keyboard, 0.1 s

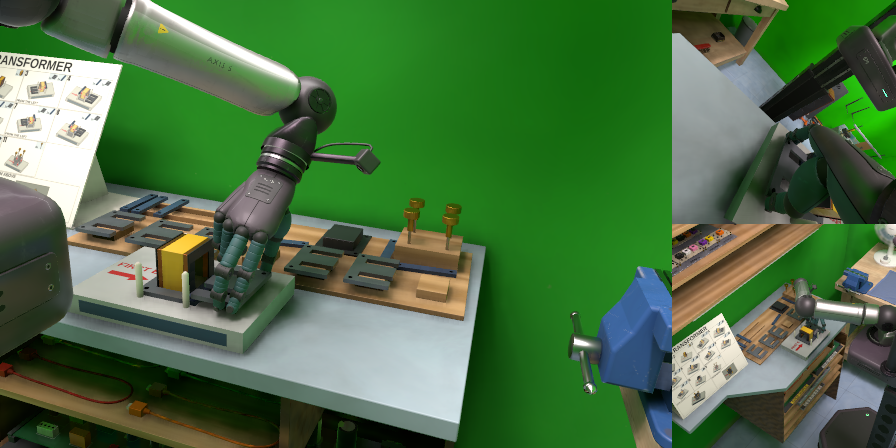R -85 312 624, -16 99 6, -31 1 -95, 91, tips 13 4 125, 21 112 122, 3 110 125, -10 40 66, -21 39 59. Base. Camera 361, 2 34 94, 100 -6 0

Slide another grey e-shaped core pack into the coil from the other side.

> a2 l1 x15
